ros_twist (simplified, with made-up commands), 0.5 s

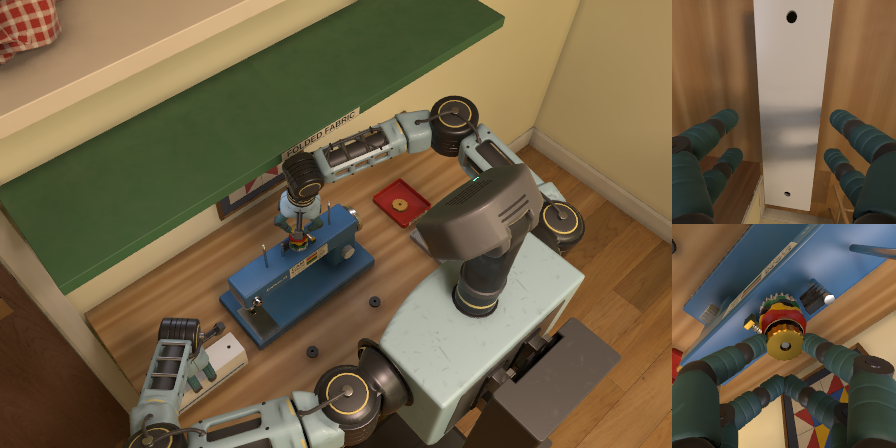R 516 -10 247, 22 -6 -97, 65 75 10, 22, tips 19 -18 130, 19 20 131, -19 5 126, -19 -5 126. L 447 348 104, 16 0 -99, -99 0 -16, 72, tips 19 44 131, 19 -44 131, -19 -44 131, -19 44 131. Base. Camera -141 444 1349, 44 -38 -81, -65 -76 0

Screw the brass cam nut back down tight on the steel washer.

right_twist: {linear: {x: -0.024, y: -0.008, z: -0.004}, angular: {x: 0.25, y: 0.00, z: -1.50}}
right_gripper: {position: 0.008}
right_thumb: {thumb_x: 0.000, thumb_y: 0.000, thumb_z: 0.000}
right_index: {index_x: 0.000, index_y: 0.000, index_z: 0.002}
right_middle: {middle_x: 0.000, middle_y: 0.000, middle_z: 0.000}
right_ring: {ring_x: 0.000, ring_y: 0.000, ring_z: 0.000}
left_twist: {linear: {x: 0.000, y: 0.000, z: 0.000}, angular: {x: 0.00, y: 0.00, z: 0.00}}
left_gripper: {position: 0.072}
left_thumb: {thumb_x: 0.000, thumb_y: 0.000, thumb_z: 0.000}
left_index: {index_x: 0.000, index_y: 0.000, index_z: 0.000}
left_middle: {middle_x: 0.000, middle_y: 0.000, middle_z: 0.000}
left_ring: {ring_x: 0.000, ring_y: 0.000, ring_z: 0.000}
cmd_vel: {linear: {x: 0.000, y: 0.000}, angular: {z: 0.000}}
